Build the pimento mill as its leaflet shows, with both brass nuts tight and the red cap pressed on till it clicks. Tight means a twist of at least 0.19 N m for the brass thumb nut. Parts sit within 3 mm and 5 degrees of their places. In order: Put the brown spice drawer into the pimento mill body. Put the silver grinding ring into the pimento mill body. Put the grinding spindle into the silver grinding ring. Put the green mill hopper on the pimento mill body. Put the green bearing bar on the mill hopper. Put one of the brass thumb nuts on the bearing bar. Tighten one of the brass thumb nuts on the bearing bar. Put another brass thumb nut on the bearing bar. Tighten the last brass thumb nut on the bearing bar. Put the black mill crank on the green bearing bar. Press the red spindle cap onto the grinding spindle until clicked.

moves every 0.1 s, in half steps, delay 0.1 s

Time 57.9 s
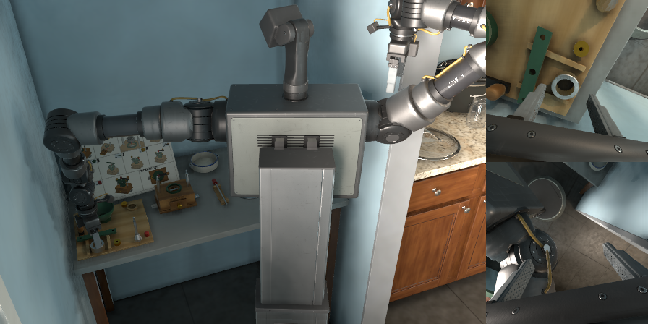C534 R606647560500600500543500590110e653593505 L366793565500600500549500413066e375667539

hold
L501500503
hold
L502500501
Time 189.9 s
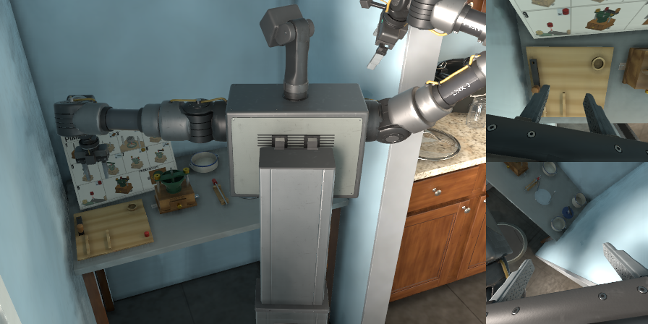C534 R593629576482583553527452584110e657598500 L359759610501600500599499516054e376666557

L426602476501472503500
L453614486499482502500e518532567
L479610493e520546561
L493590501501498503500
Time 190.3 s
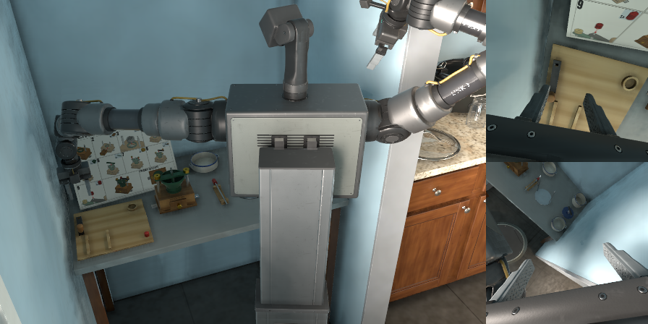C534 R592629576483583553526452584110e657598500 L344777605501600500593499536054e378671566

L501568498
L502542501
L503522499
hold
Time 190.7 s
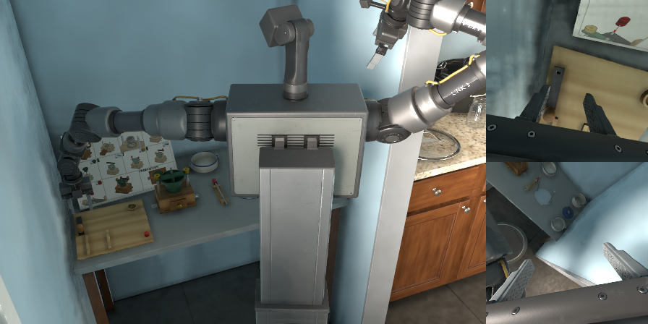C534 R593629576482583553526452584110e657598500 L343791604500600500593500537054e381680573

hold
hold
hold
L492508498499500502500
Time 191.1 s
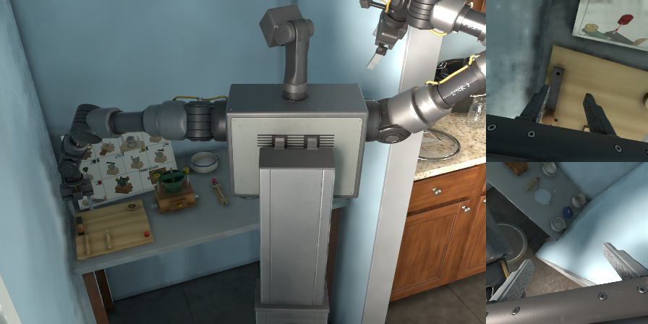C534 R593629576483583553526452584110e657598500 L343792605500600500593500537054e381680573

L487520495498500504500
L488538496498500504500
L494548499498500504500
L497546501500500504500
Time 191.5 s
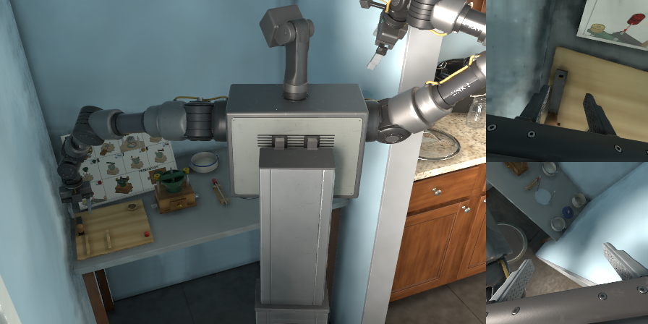C534 R593629576483583553526452584110e657598500 L341795604498600499593502537054e383684575

L500532500
L498516499
L500504500500500500500
hold
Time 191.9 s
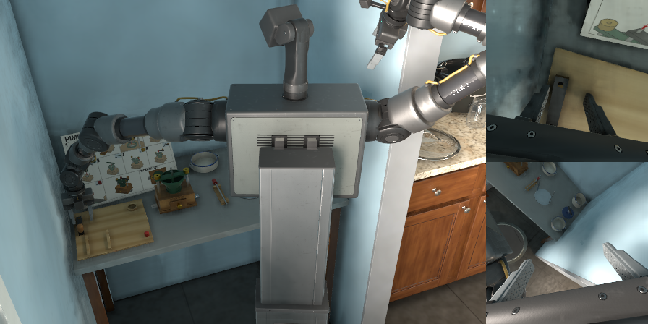C534 R592629576483583553526452584110e657598500 L341803604497600499593504537054e385690578

L500500500500500500460
L500500500500500500460
L500500500500500500460
L500500500500500500461
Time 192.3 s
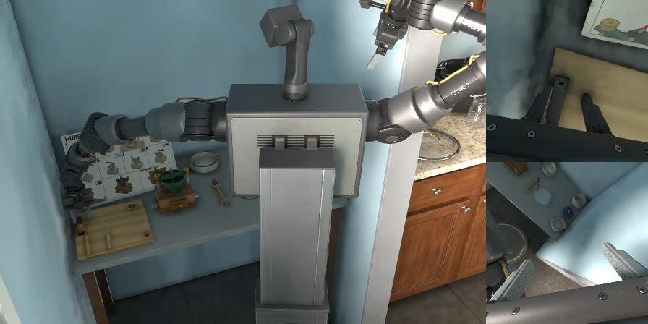C534 R593629576483583553526452584110e657598500 L341803604497600499593504537039e385691578

hold
hold
hold
hold
L508486502
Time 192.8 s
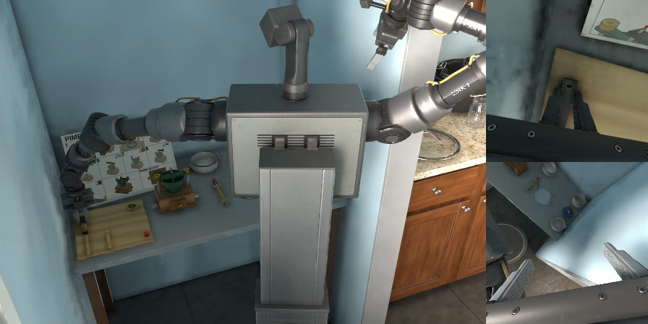C534 R593629576483583553527452584110e657598500 L341803604497600499593504537019e385691578

L513466505
L515432506
L518402505501500498500
L519380503499498497500
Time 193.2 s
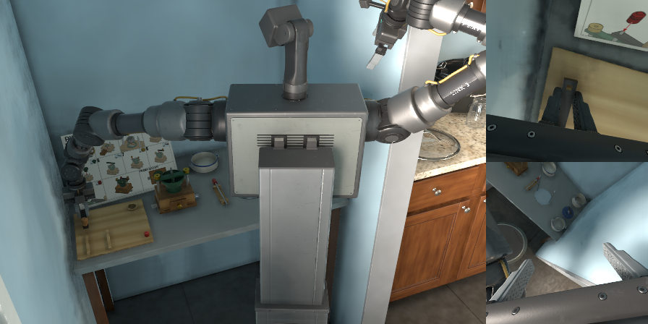C534 R592629577483583553526452584110e657598500 L343794605496600499593504537019e382683575

L520372504499494497500
L537376511499484497500
L558388520499472497500
L583414531499458497500
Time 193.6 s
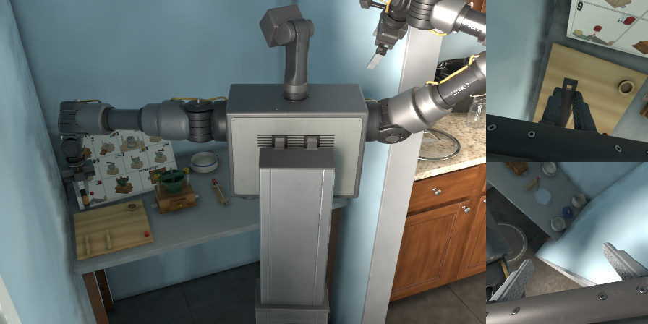C534 R592629576483583553526452584110e657598500 L350767607497600500589502546019e376668560

L604438538501448498500
L619466544500444500500
L626482545500440500500
L627494546501438498500
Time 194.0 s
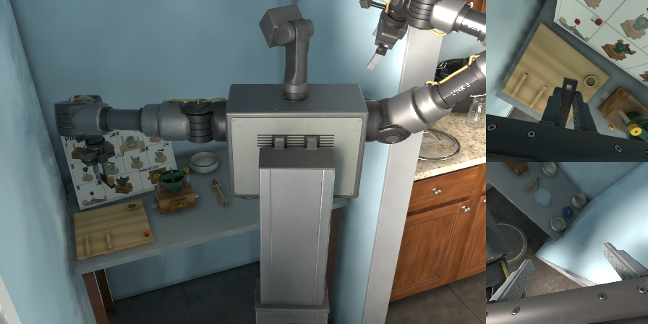C534 R593629576483583553527452584110e657598500 L372758615497600500566502575019e376666560

L627500546501438498500
L629502547501438498500e516496572
L627500546499438497500e522494582
L626500548502438496500
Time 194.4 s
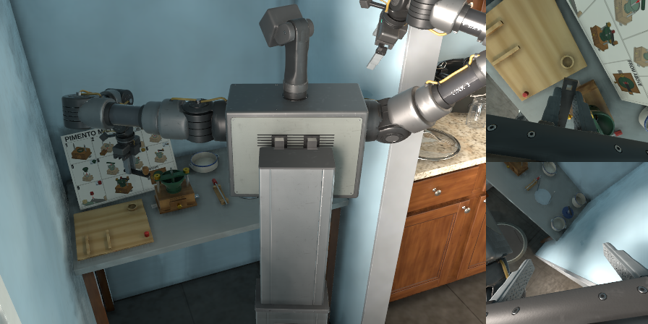C534 R592629576483583553526452584110e657598500 L394758623498600500534501594019e378667568

L627500546501438498500
L627500546501438498500
L622502543501440498500
L607506537501448498500
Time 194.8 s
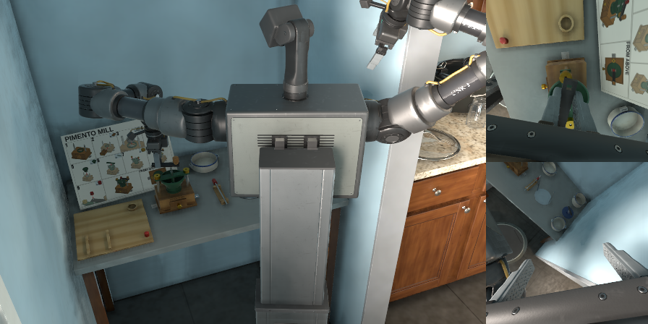C534 R593629576483583553527452584110e657598500 L419758633499600500492500600019e385667586

L586510531499458497500e544506569
L559512521499470497500
L533512511501482498500
L514510503
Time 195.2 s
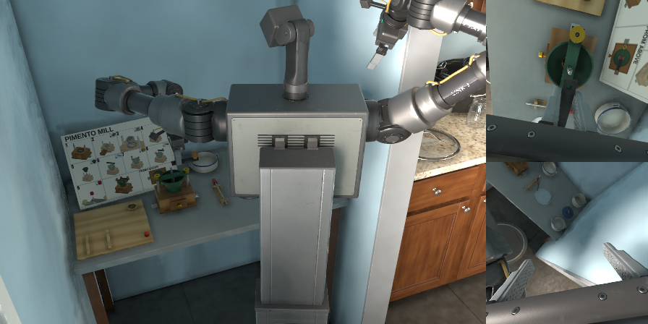C534 R593629577483583553527452584110e657598500 L434760638499600499467500594019e393668600

hold
hold
hold
hold
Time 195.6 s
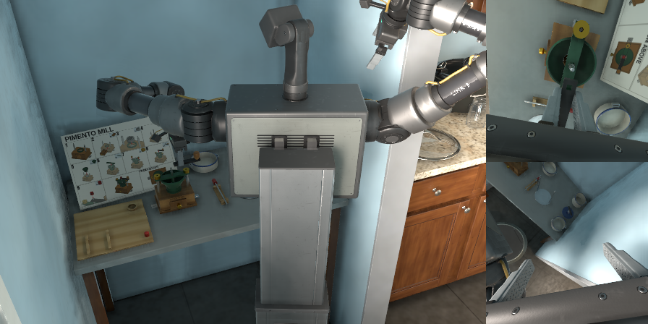C534 R592629576483583553526452584110e657598500 L435761639500600500465500594019e394669601

L490500497
L481500492
L473502490
L474506488
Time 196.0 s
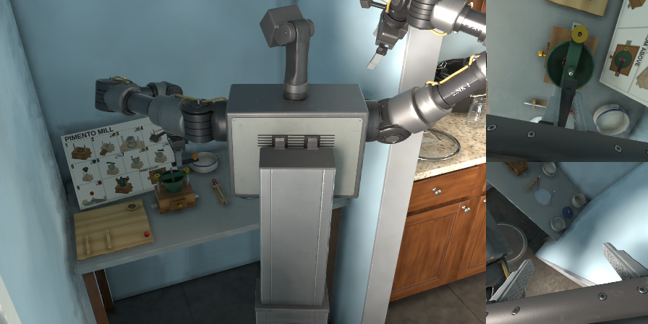C534 R593629576482583553527452584110e657598500 L433761638500600500465500594019e393669600

L481508492
L492510498
L499510502
L502510501
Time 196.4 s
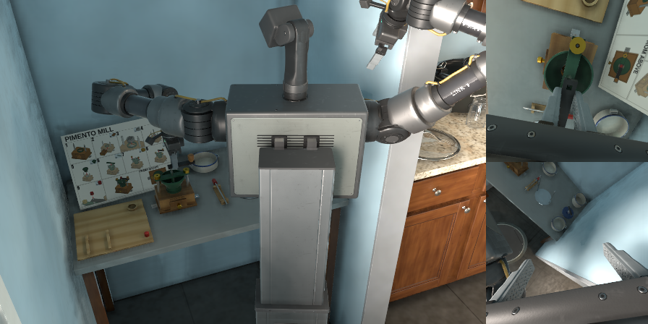C534 R592629576483583553526452584110e657598500 L430763637500600500465500594019e391670597

L502510501494500503500
L500508500488500505500
L502506501488500505500
L502504501
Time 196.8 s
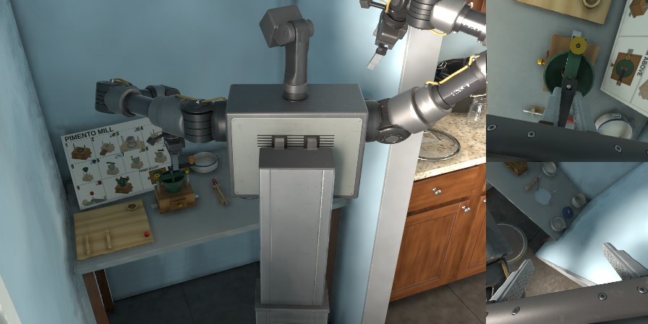C534 R593629576483583553526452584110e657598500 L430765637497600494465505594019e394671601

hold
L499502497500498500500
hold
L497502496501502498500
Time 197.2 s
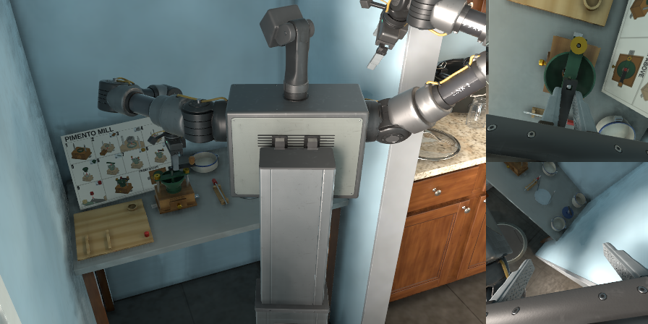C534 R593629576483583553527452584110e657598500 L430765637497600493465505593019e395671602

L499502497501504498500
L499502497501504498500
L500502500503502499500
L499502502505498498500
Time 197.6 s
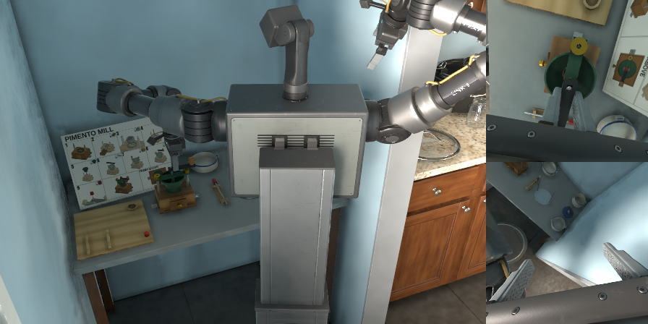C534 R593629576483583553526452584110e657598500 L430766636498600494467505594019e394671601

L499502502505498498500
L500500500504498497500
hold
hold
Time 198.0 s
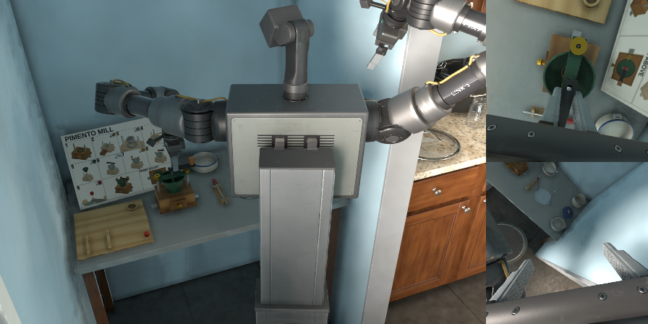C534 R593629576483583553526452584110e657598500 L430766636499600497465502594019e393671599

hold
L500502500503500499500
L502504501505500498500
L500506500505502498500
L500504500
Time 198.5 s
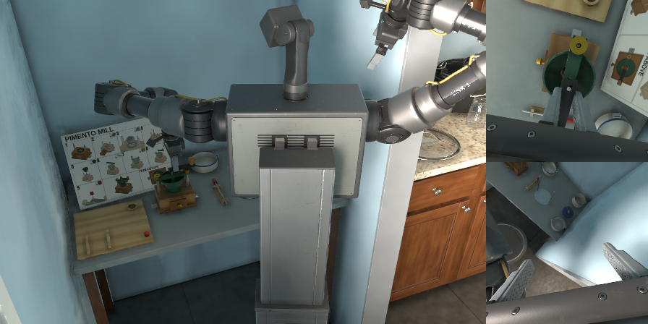C534 R593629576483583553526452584110e657598500 L430767637500600499465501594019e392672598

L500504500
L502502501501500498517
hold
L500502500
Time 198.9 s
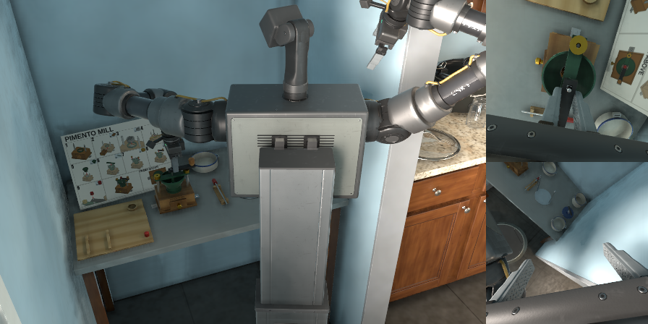C534 R593629576483583553526452584110e657598500 L430767637500600500466500594019e392672598

hold
hold
hold
hold
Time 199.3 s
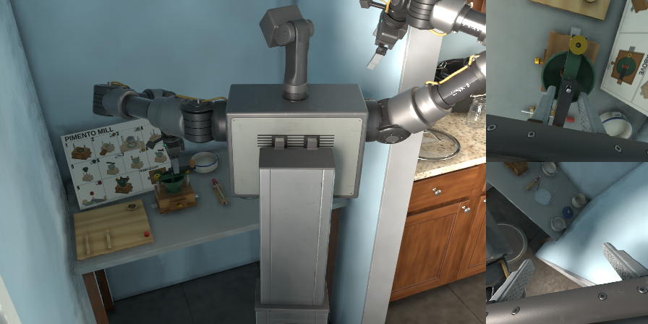C534 R593629576483583553526452584110e657598500 L430767637500600500466500594036e392672598

L501484498500502500500
L498466492500508500500
L487442473500528500500
L477430446499550502500
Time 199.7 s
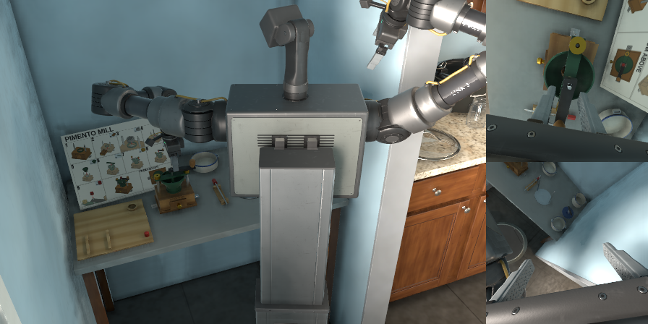C534 R593629577483583553527452584110e657598500 L430763636500600500470500595036e391671597

L466440420500572500500
L458462405500586500503e452480404
L453482397500594500500e456490397
L454494396500598500500
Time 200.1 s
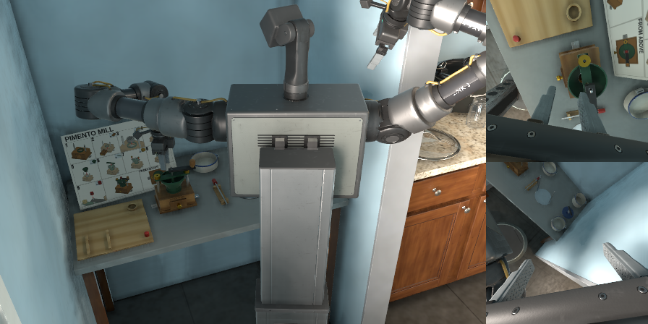C534 R593629576482583553526452584110e657598500 L423753620500600501520499598036e383666582

L454502396497598501500
L454506396497598501500
L457522399500596500500
L458546402500592500500
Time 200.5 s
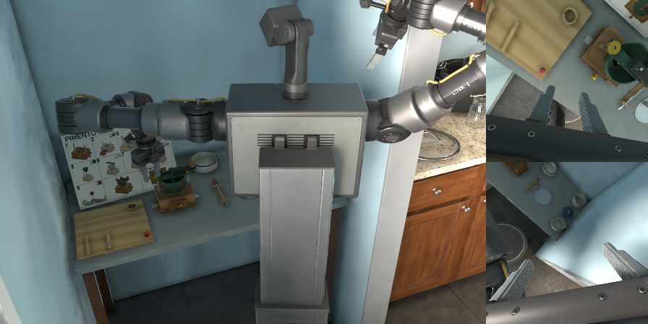C534 R593629576483583553526452584110e657598500 L413754597500600500581500558039e376666554

L465576417500578500500e496506418
L472602439500560500500e502510462
L483618464500536500500
L489622483500518500500
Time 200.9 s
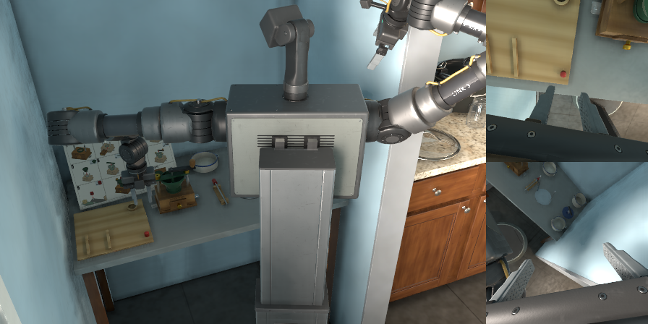C534 R593629576482583553526452584110e657598500 L407770584500600500598500521039e375667544

L496612495500508500500
L498592499
L502566501
L503540499e506520522
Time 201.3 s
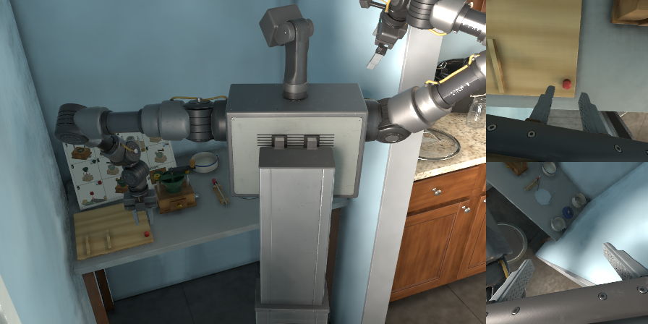C534 R593629577483583553527452584110e657598500 L406791583500600499599500516039e376671556

L502518501
L501506498
hold
hold
hold
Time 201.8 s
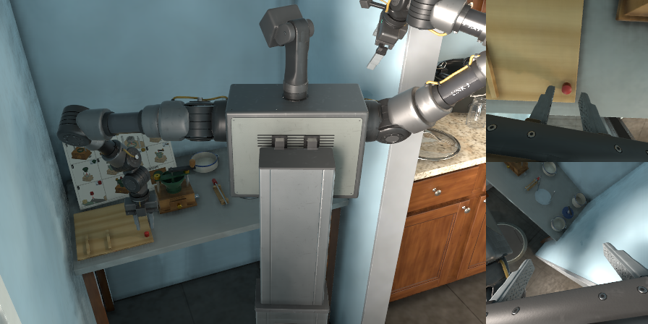C534 R593629576483583553526452584110e657598500 L407794583500600500599500516039e377674560

hold
L499518497
L500534496
L500542496
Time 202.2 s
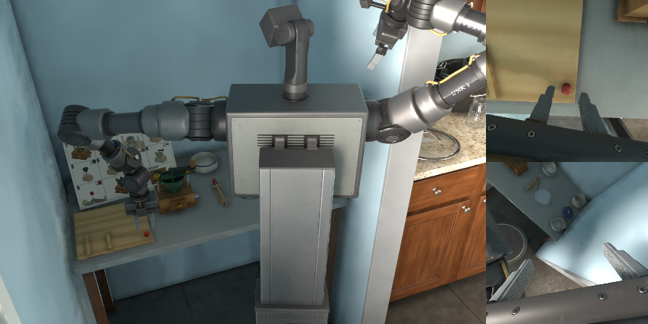C534 R593629576483583553526452584110e657598500 L407795583500600500599500516039e377675560

L500536500
L502522501
hold
hold
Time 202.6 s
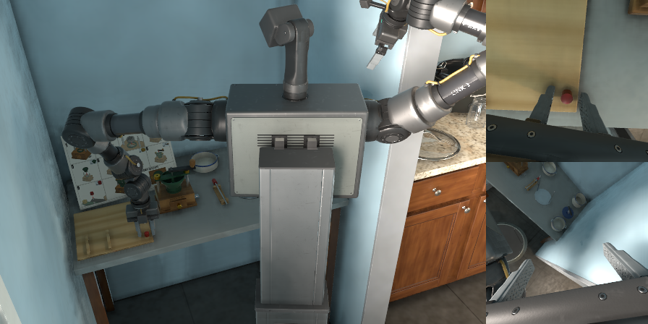C534 R592629577483583553526452584110e657598500 L407802583500600500599500516039e378679565

L500498500502500501461
hold
L500500500
hold
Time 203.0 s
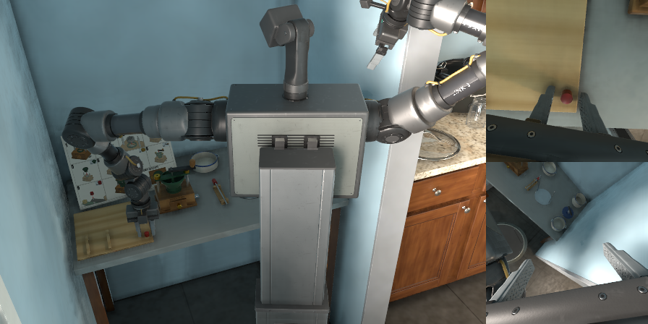C534 R593629576483583553527452584110e657598500 L407802582500600500599500516028e378679564

hold
hold
hold
hold
L500484500
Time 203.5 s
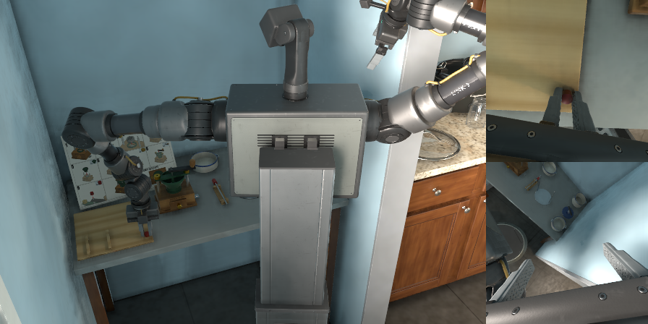C534 R593629576483583553526452584110e657598500 L407802582500600500599500516017e378679564

L500464500
L500428500
L500400500
L501378503498502499500
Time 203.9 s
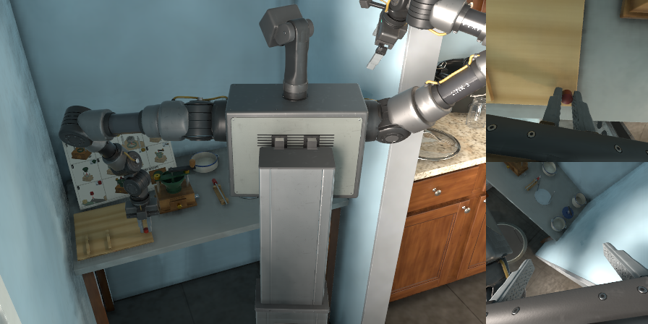C534 R592629577483583553526452584110e657598500 L407795583500600501599500516017e377675560

L504372509498506499500
L511374526498516499500
L518382546499530502500
L527402576499550502500
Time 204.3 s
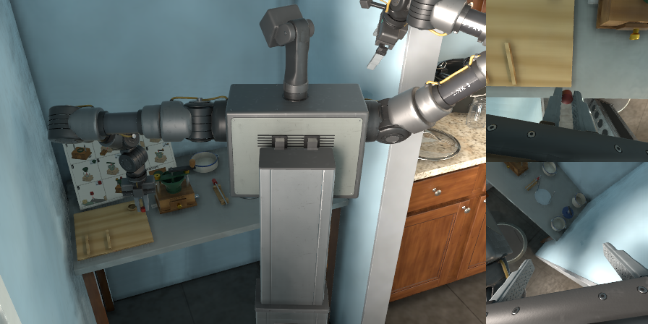C534 R593629576483583553527452584110e657598500 L408771584501600501599499511017e375665546

L535428599499566502500
L543456619497576501500
L545478627497582501500e524514636
L547492628500584500500e536508635
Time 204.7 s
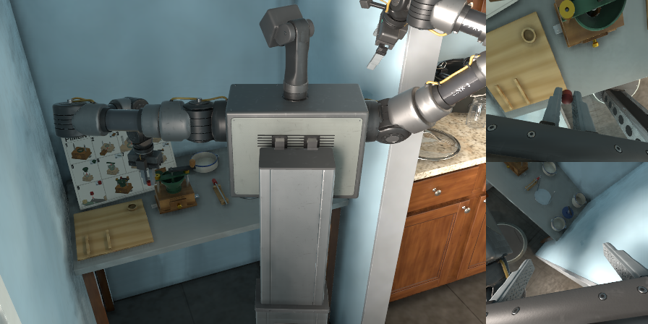C534 R593629576483583553527452584110e657598500 L414755602500600500596500471017e376667559

L547496623502582501500e542494628
L543498605502570501500e543484610
L535498587502558501500e540478585
L523498562500542500500e530482562
